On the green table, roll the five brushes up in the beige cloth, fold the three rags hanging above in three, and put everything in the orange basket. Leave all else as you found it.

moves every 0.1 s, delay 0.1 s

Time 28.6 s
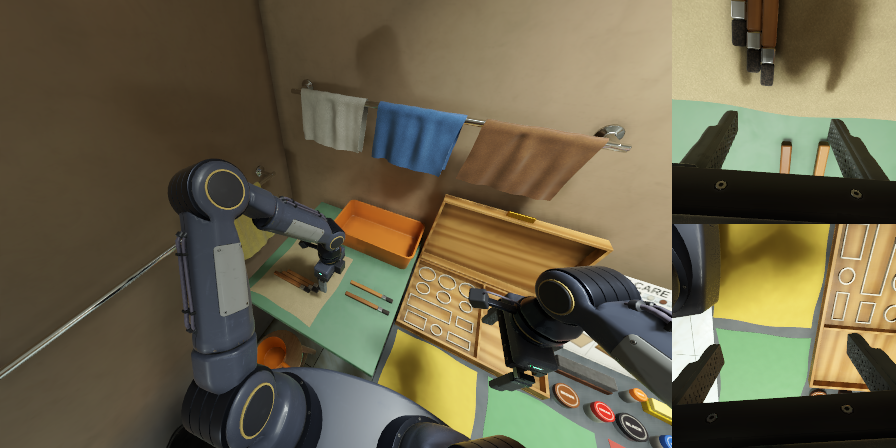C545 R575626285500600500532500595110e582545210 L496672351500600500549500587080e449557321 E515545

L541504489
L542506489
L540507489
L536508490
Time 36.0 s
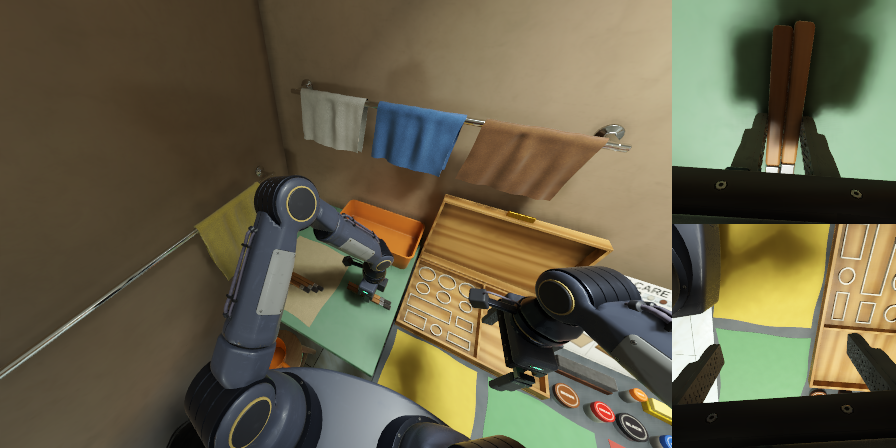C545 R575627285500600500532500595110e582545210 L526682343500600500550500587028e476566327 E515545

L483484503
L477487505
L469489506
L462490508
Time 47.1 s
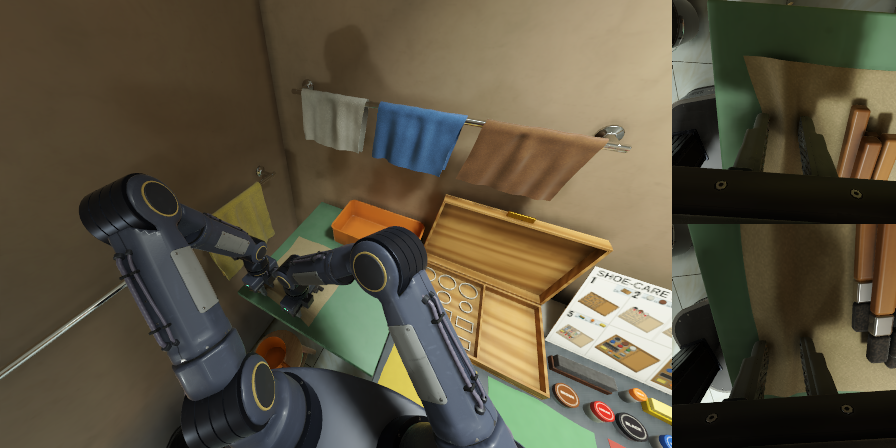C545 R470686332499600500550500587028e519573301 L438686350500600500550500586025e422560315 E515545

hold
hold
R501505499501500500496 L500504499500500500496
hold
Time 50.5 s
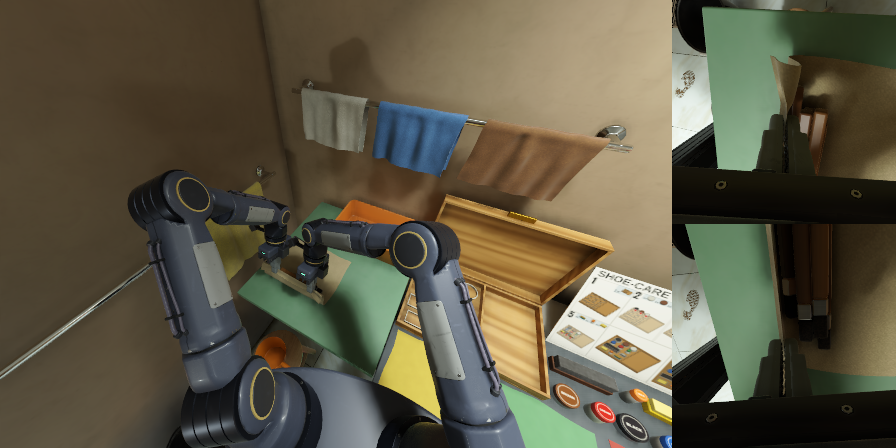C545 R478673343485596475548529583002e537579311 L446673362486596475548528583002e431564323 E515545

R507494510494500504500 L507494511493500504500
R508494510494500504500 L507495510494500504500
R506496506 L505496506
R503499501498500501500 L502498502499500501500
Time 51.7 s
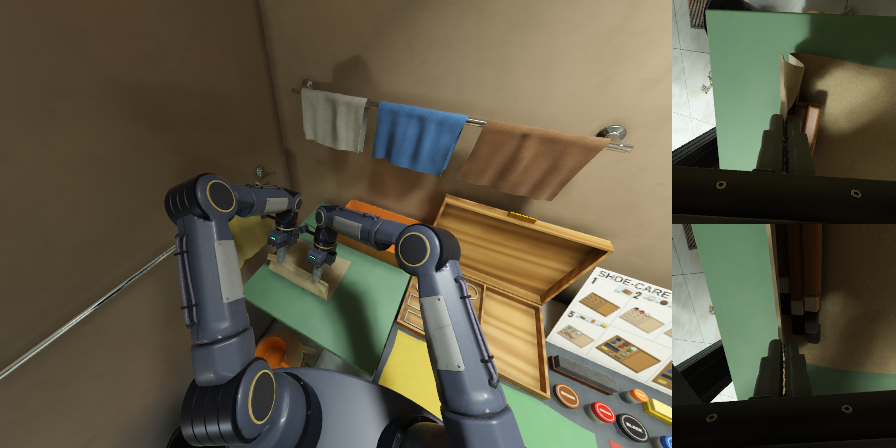C545 R482669350479592466546540579002e541585315 L449669369480592465546540579002e437569330 E515545

R506492507501500499500 L506492508502500499500
R506493507 L505493508
R506494507501500500500 L505494508
R507496508502500499500 L506496508501500500500
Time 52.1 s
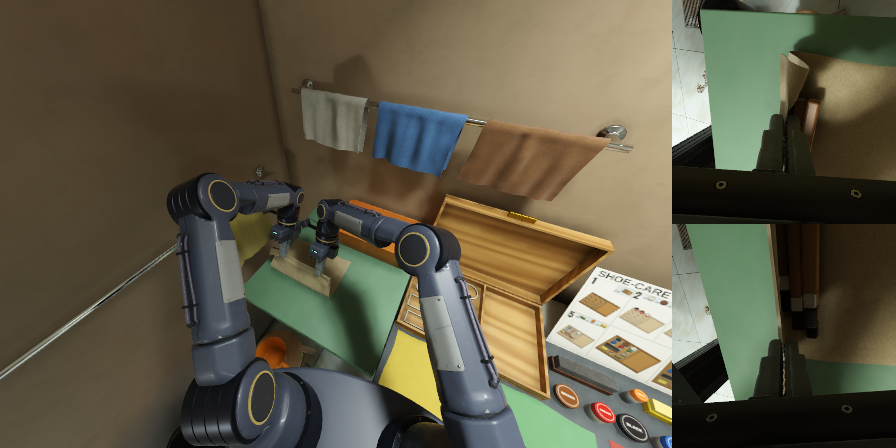C545 R484666354480592467546539580002e541585315 L451666373481592467546538580002e438569330 E515545

R507499508 L506499508
R506502508 L505501508
R506506508 L506505508
R507508507 L506507508
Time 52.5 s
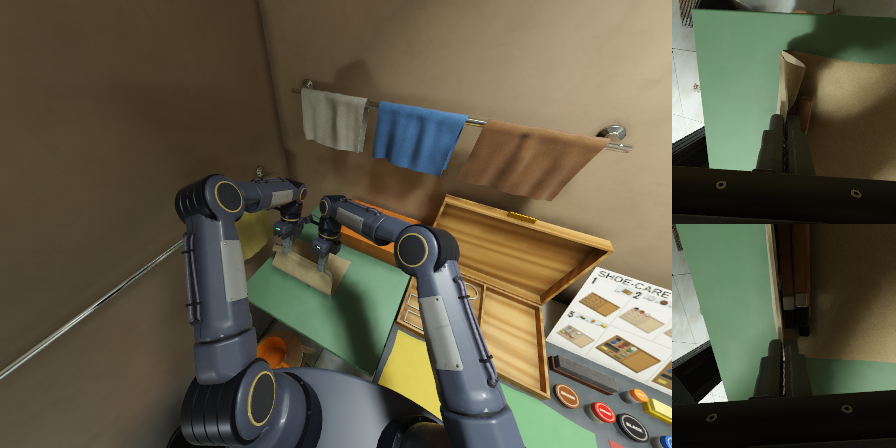C545 R486666358481593468547537580002e541587315 L454666377481593468546537581002e440572332 E515545

R506509507 L505509507
R505510506 L505510506
R505512505 L504511506
R504512504 L503512505
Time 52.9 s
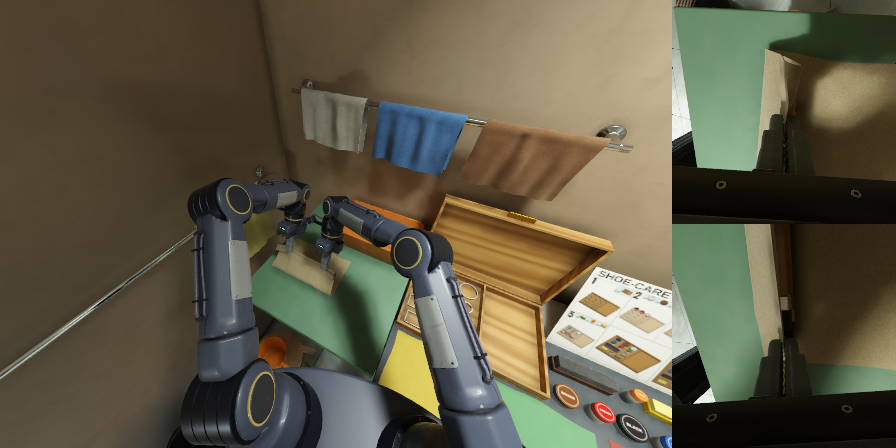C545 R488670361481593468547537580002e540591317 L456670380481593467546538580002e442576335 E515545

R503514503 L503514503
R503514502 L502514503
R502509501 L502509501
R502503500
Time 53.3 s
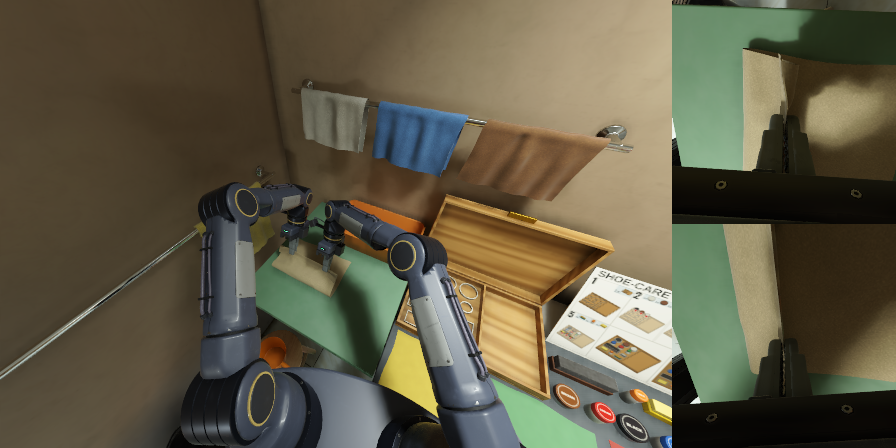C545 R489676363481593468547537580002e540596318 L457676382481593467546537580002e444580338 E515545

hold
R501499498
R501499498 L500500499
R500503498 L500504499
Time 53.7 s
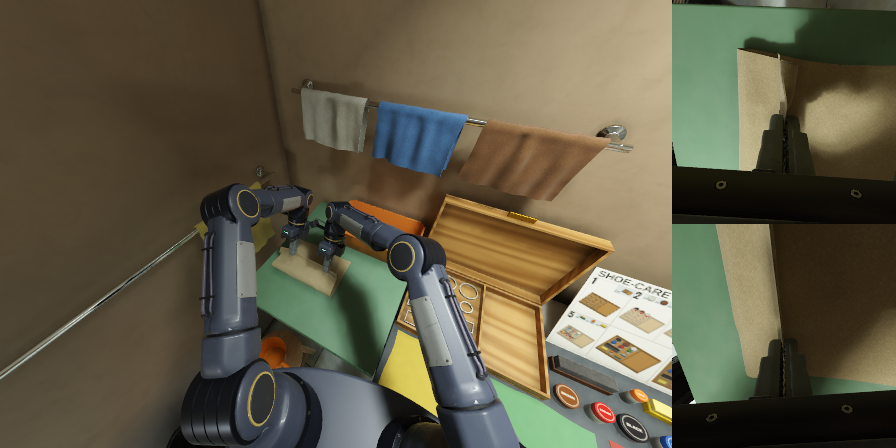C545 R490677364481593468547537580002e540597318 L457676382481593468546537581002e444581338 E515545

R500508498 L500508499
R501510498 L500509499
R501510498 L500509498
R501509498 L500509498
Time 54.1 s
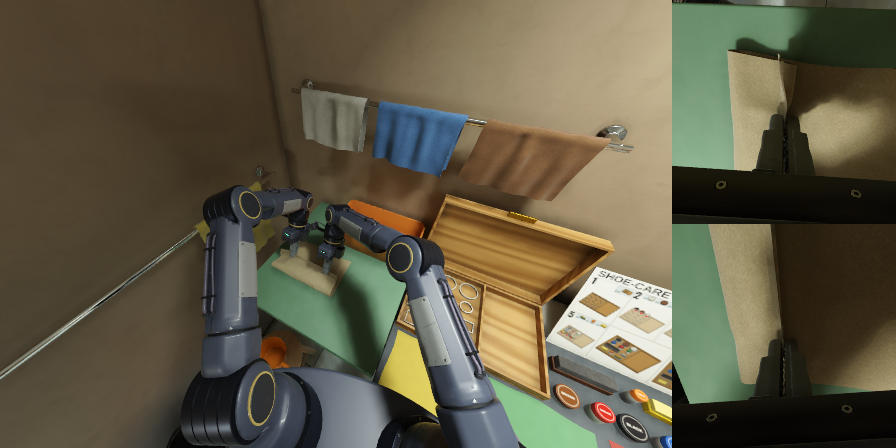C545 R489680363481593468547537580002e539598319 L457680382481593468546537581002e444583339 E515545

R501509498 L500509498
R500508498 L500508498
R500506498500500500514 L500506498500500500514
R501503498
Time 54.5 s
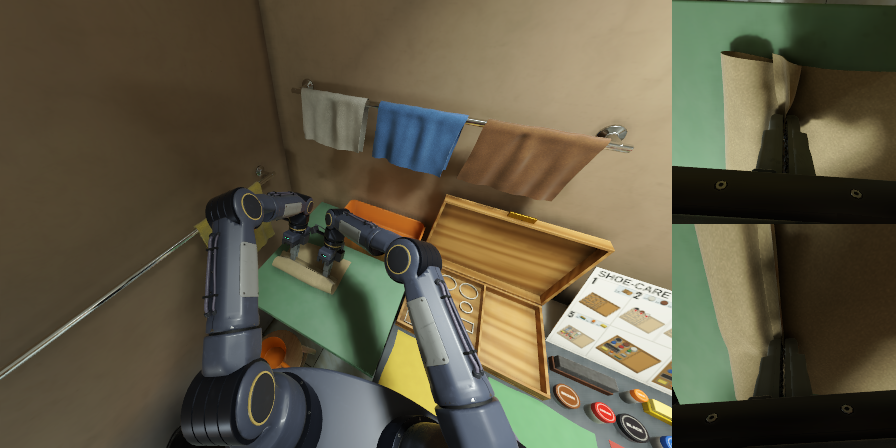C545 R489684363481593468547537580002e539600319 L457684382481593468546537581002e444585340 E515545

hold
hold
hold
hold
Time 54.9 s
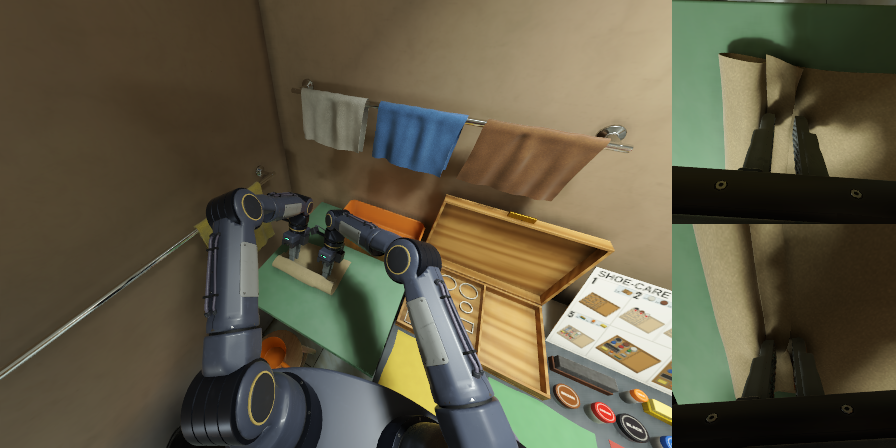C545 R489685363481593468547537580016e539601320 L457684382481593467546537580016e444585340 E515545

hold
hold
R502493503501500500503 L502492502502501499503
R504487506502500499506 L504485506503501499506
R505483506503500499500 L505481506503500499500
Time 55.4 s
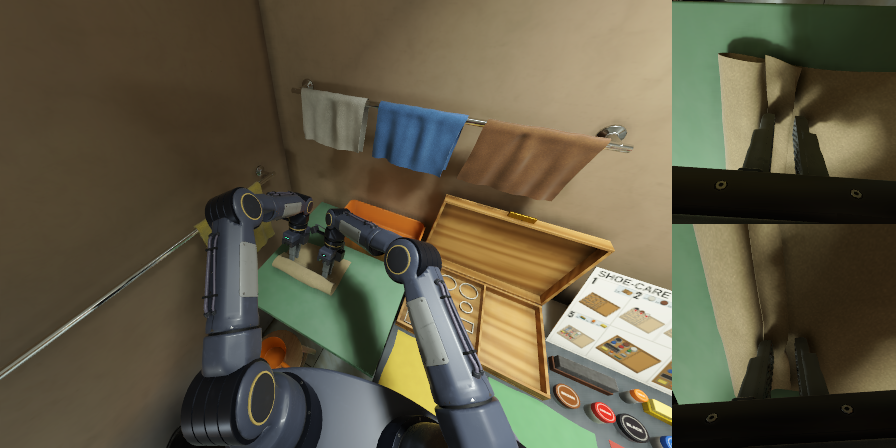C545 R490683364481593469547536581022e539601319 L457683383482593469547536581016e444585340 E515545

R504483504503500499503 L504483504502499498509
R503483502503500498500 L503484502503500498500
R503483500504500498512 L502485500503500498512
R506482495507500496500 L503485497505500498500
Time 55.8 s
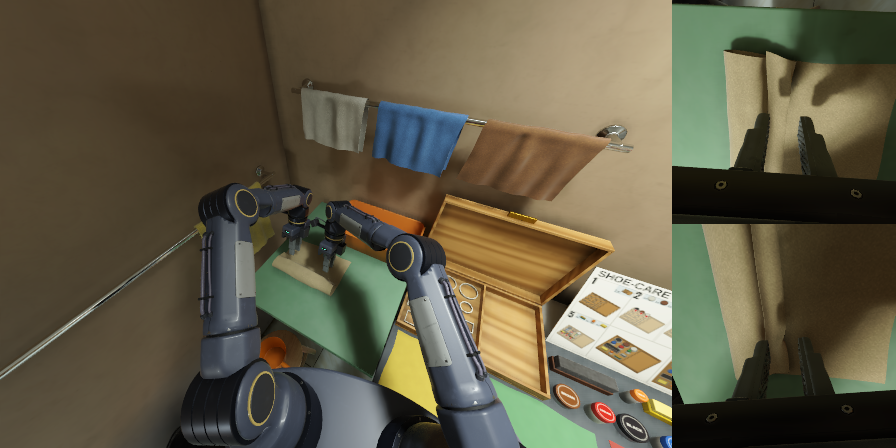C545 R491676366484595473548532582032e539596318 L458676385484595473548531582032e443581338 E515545

R512481491510500494512 L504486494506500497512
R518481483512500493500 L505486489507500496500
R525481477512500493511 L505487485507500496511
R528484472512500493500 L506490483507500496500
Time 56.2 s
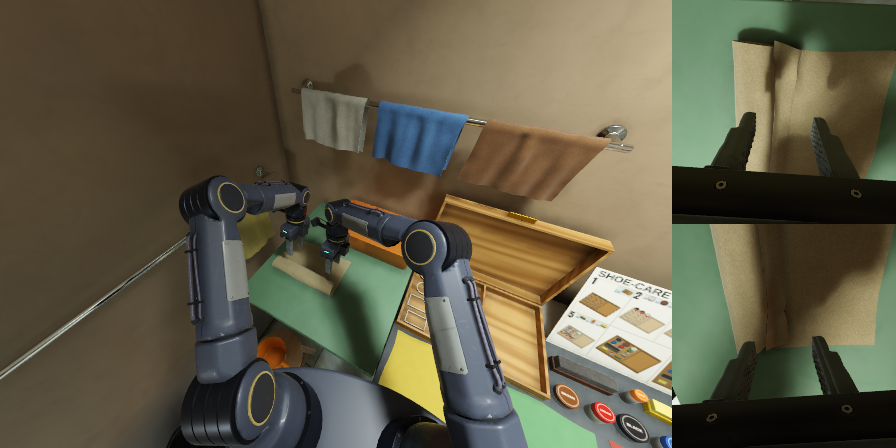C545 R497669361492599487550515586055e543580312 L460670382489598481549522585055e440573333 E515545

R530488471512500493506 L506494483506500496506
R530491471513500492500 L506497484506500496500
R529493471514500491505 L506499484506500497505
R530495469515500491500 L506502483506500497500
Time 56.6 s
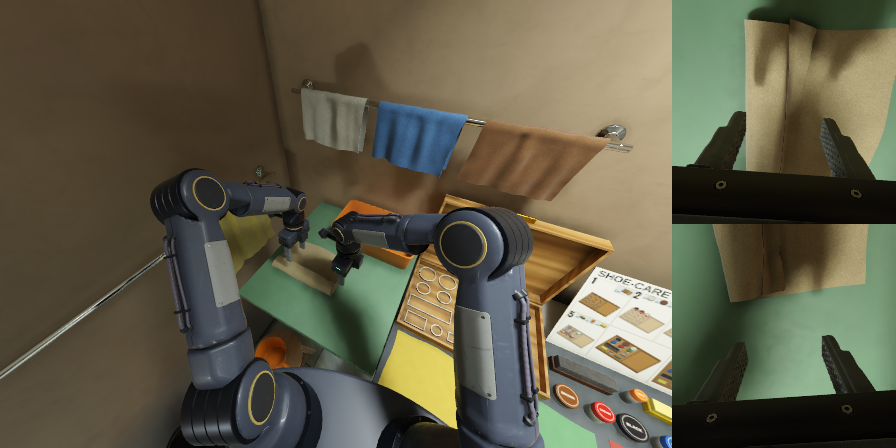C545 R509664350503600507550493586070e548561299 L462669376495599490550511586070e436564325 E515545

R531496467515500491505 L506503482505500497505
R534497464515500491500 L507505482505500497500
R532497465513500492500 L507507483505500497500
R521498476508500495500 L505505488
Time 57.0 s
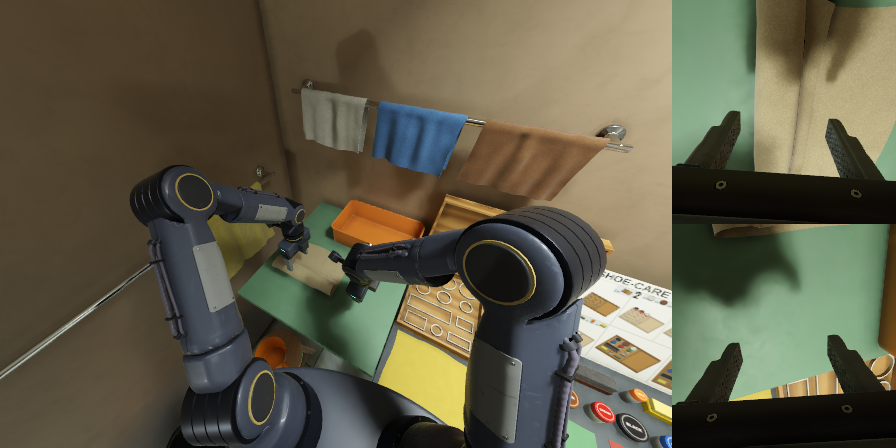C545 R522663337515595529548468582075e544548283 L465671369499600498550502587075e434560321 E515545

R508499490 L502501495501500499500
hold
hold
L500499498
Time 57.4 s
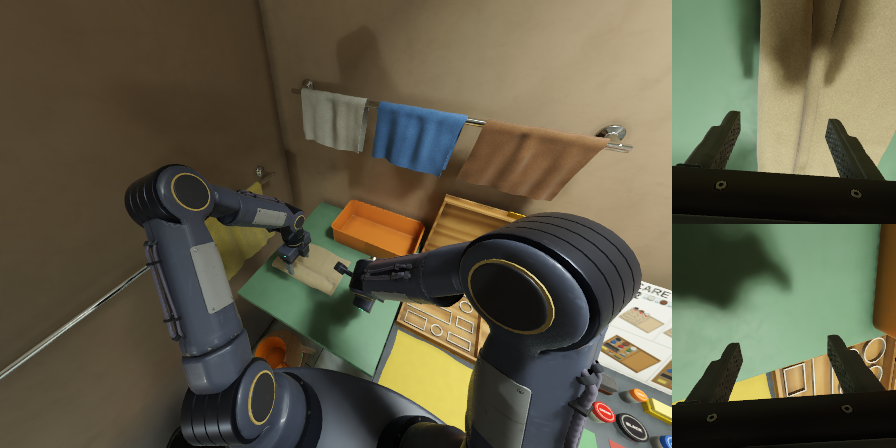C545 R526662333518593533547463580075e542544276 L465672367500600500550500587075e434559319 E515545

hold
R500500499500500499500
hold
hold
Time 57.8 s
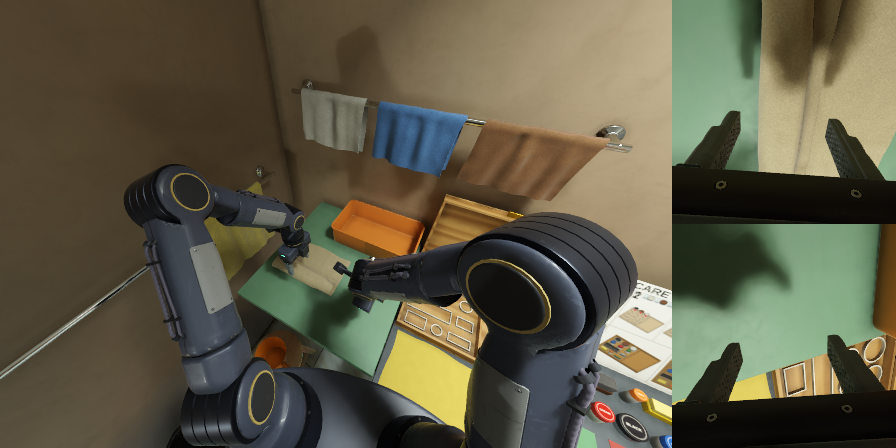C545 R525662333518593533546463580075e541544276 L465672367500600500550500587075e434559319 E515545

hold
L501508500500500500504
L502516500500500500508
L502519500
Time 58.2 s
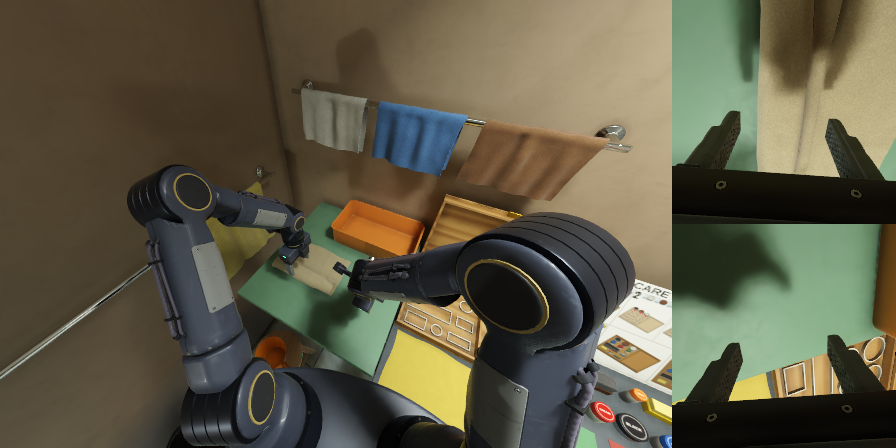C545 R526662333518593533546462580075e541544276 L465674367500600500550500587075e434559320 E515545

L501516499
L501514499
L501512499
L501511499
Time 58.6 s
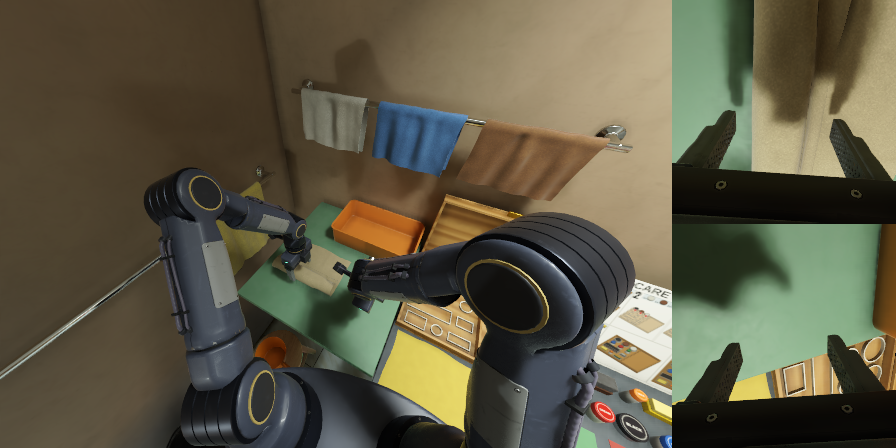C545 R526662333518593533546463580075e541544276 L466681367500600500550500587083e435563324 E515545

L500509499
L500506499
L500504499
hold
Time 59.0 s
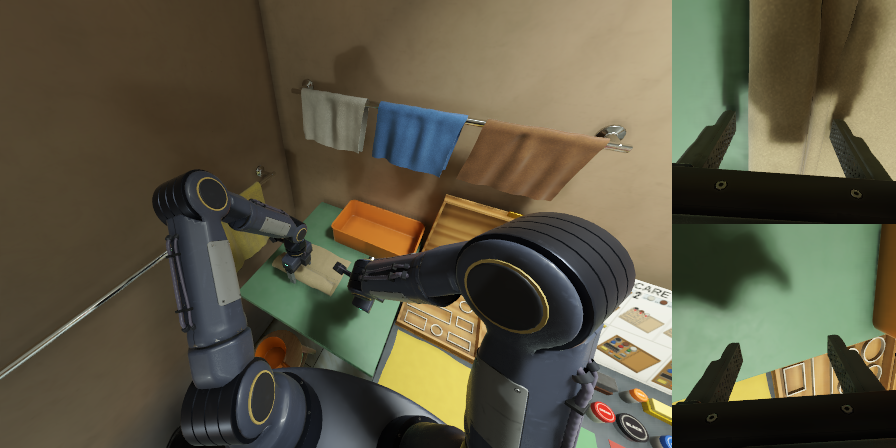C545 R526662333518593533546463580075e541544276 L466685367500600500550500587083e436566327 E515545

L501500499
L501499499501500500497
hold
hold
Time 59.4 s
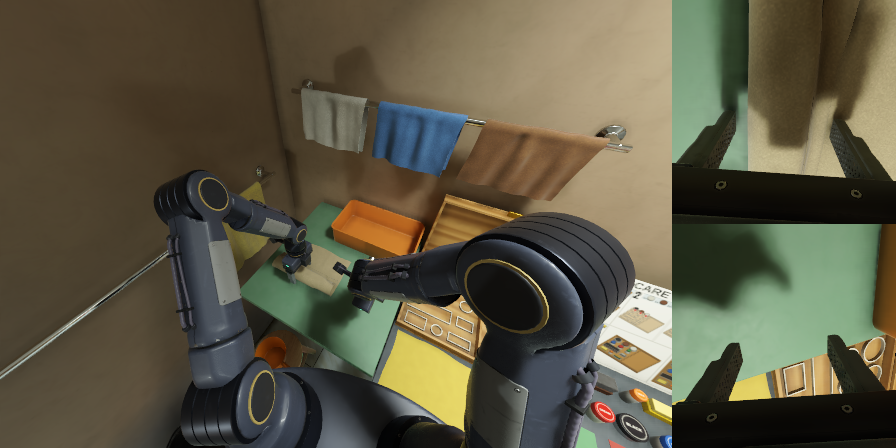C545 R526662333518593533546463580075e541544276 L466685367500600500550499587083e436566327 E515545

hold
L501499499500500500497
hold
L500499499500500500497
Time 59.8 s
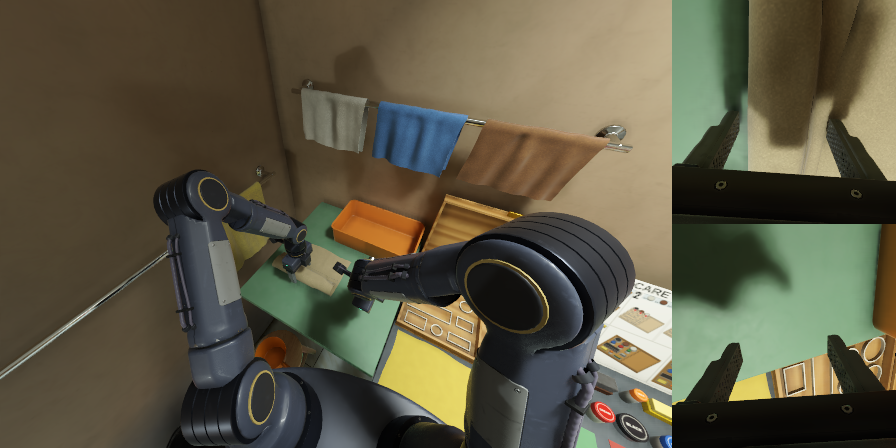C545 R526662333518593533546463580075e541544276 L466685367500600500550499587077e436566327 E515545

hold
L501499499500500500497
L501499499
L501499499500500501497
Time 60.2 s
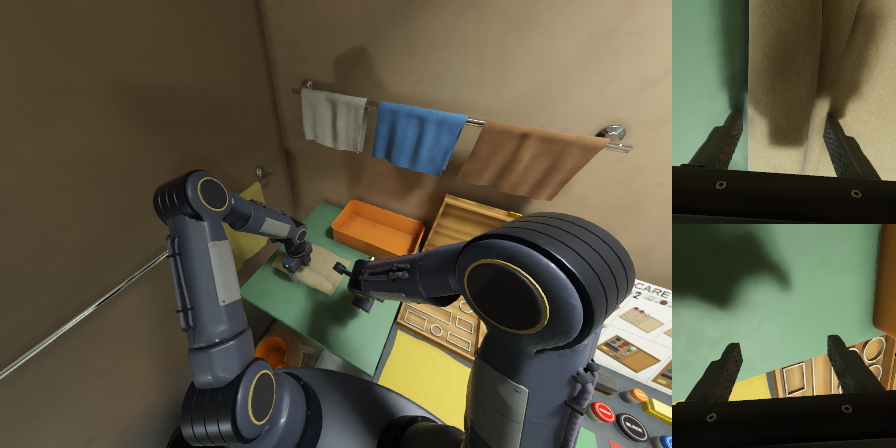C545 R526662333518593533546463580075e541544276 L466685367500600500550499587071e436566327 E515545

hold
L501499499500500500497
hold
L500499499500500500497
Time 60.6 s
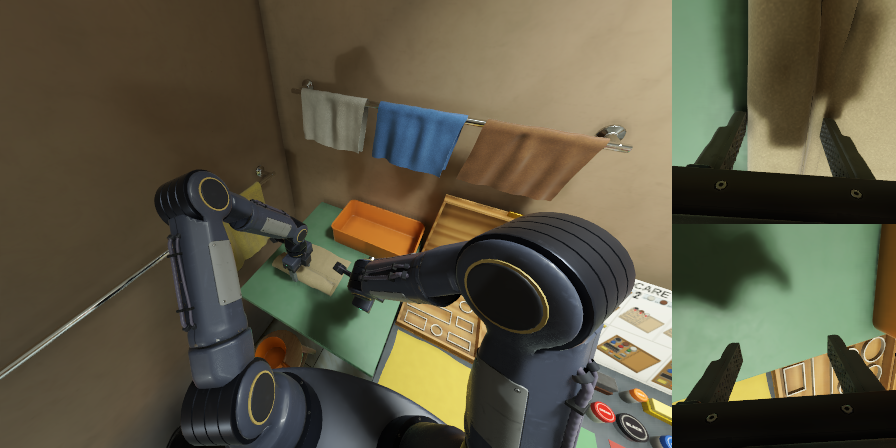C545 R526662333518593533546463580075e541544276 L466685367500600500550500587065e437566327 E515545

hold
L500499499500500500497
hold
L501500499500500500497
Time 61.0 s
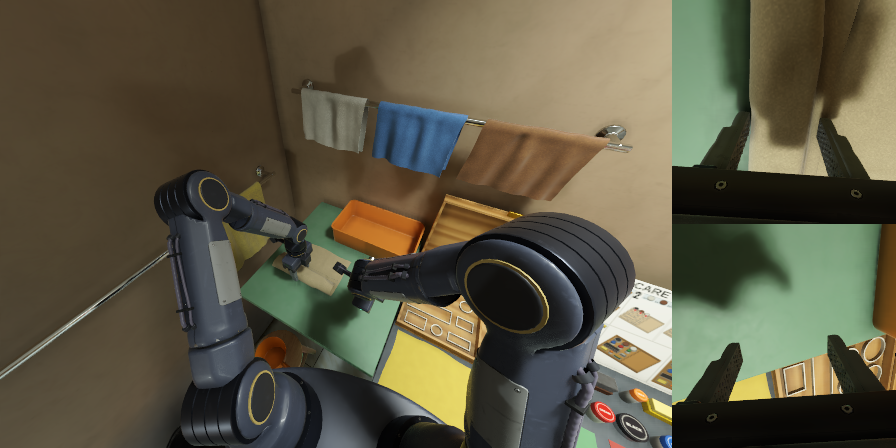C545 R526662333518593533546463580075e541544276 L466685367500600500550500587059e436566327 E515545

hold
L501499499500500500497
hold
L500499499501500500497
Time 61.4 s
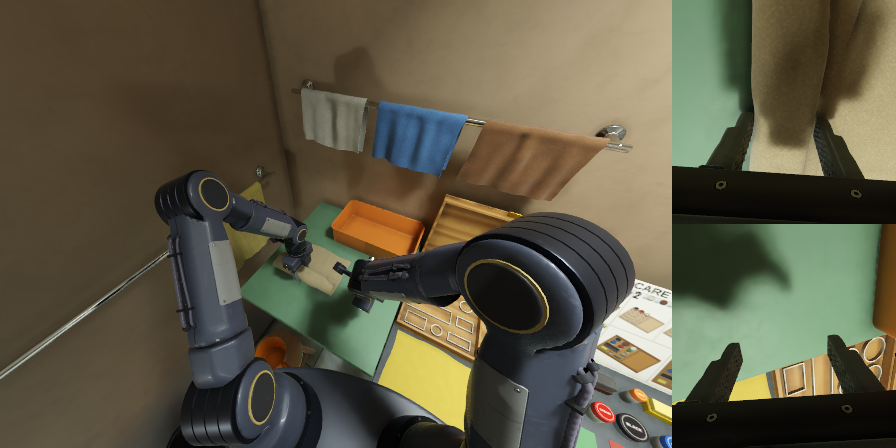C545 R526662333518593533546463580075e541544276 L466685367500600500550500587054e436566327 E515545

hold
L501499498500500500497
hold
L501499499500500500497
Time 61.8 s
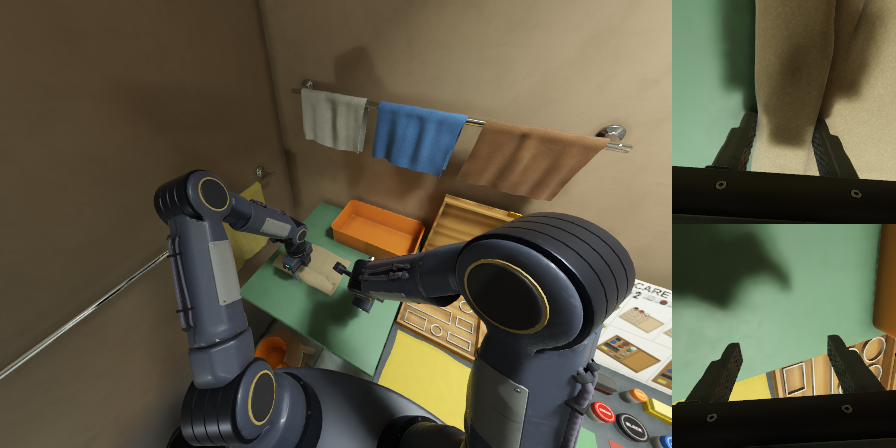C545 R526662333518593533546463580075e541544276 L466685367500600500550500587048e436566327 E515545

hold
L500499499500500500497
hold
L500500499500500500497
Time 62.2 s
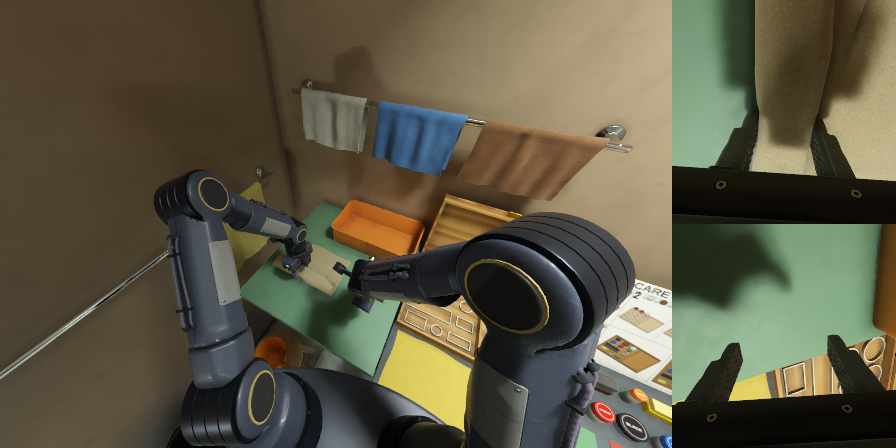C545 R526662333518593533546463580075e541544276 L466685367500600500550500587044e436566327 E515545

hold
L501500499500500500497
hold
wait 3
L500500499501500501497
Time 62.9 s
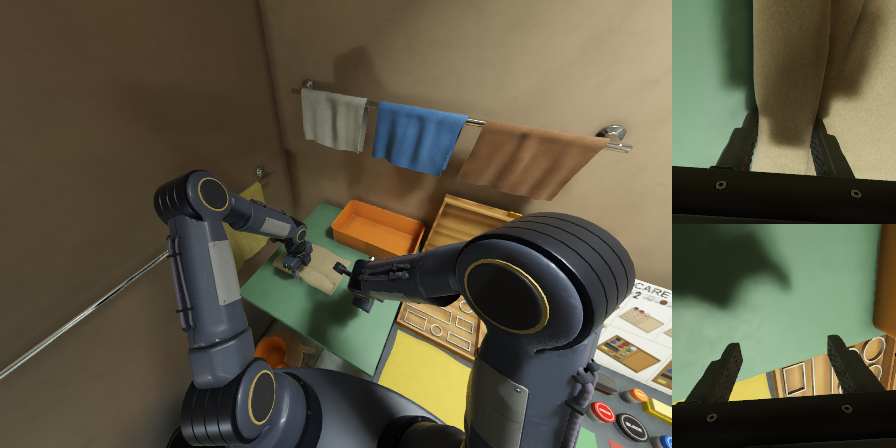C545 R526662333518593533546463580075e541544276 L466685367500600500550500587043e436566327 E515545

hold
L500499499500500500500
hold
L500500499
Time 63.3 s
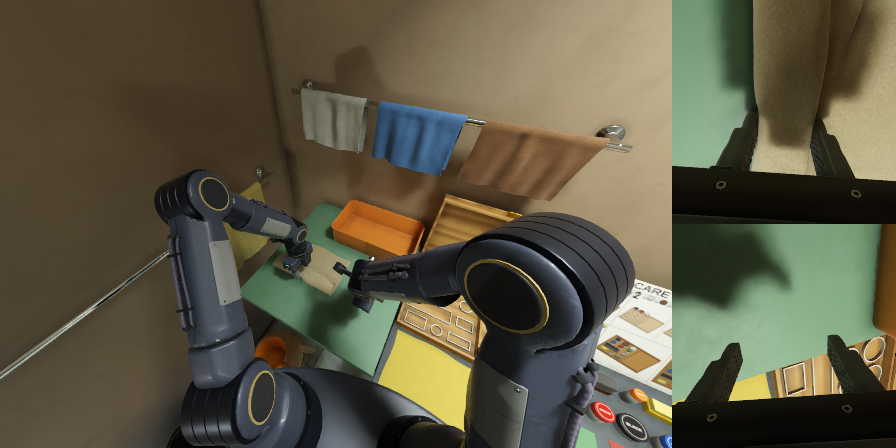C545 R526662333518593533546463580075e541544276 L466685367500600500550500587043e436566327 E515545

hold
hold
hold
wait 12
R498502504504500498500 L501497499499500501500
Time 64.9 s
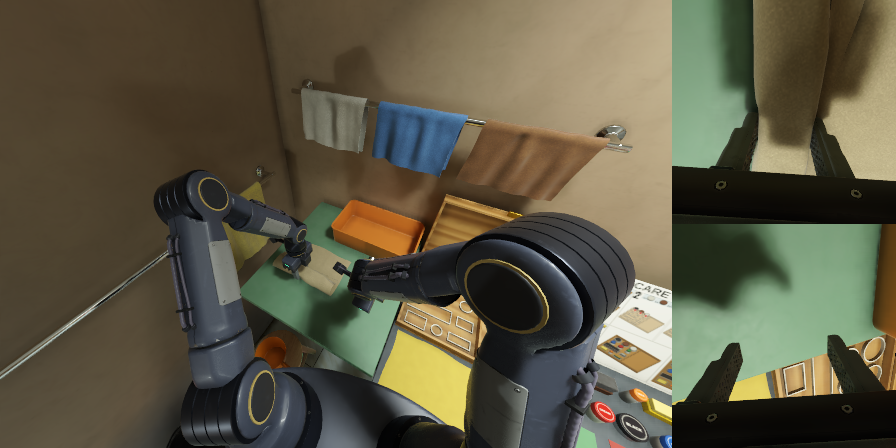C545 R526662333518593533546463580075e541544276 L466685367500600500550500587043e436566327 E515545

R494503509507500496496 L501494499498500502500
R490503511508500495500 L501493499497500502500
R488503512509500495495 L500493500496500502500
R484503513510500495500 L500493500493500504500
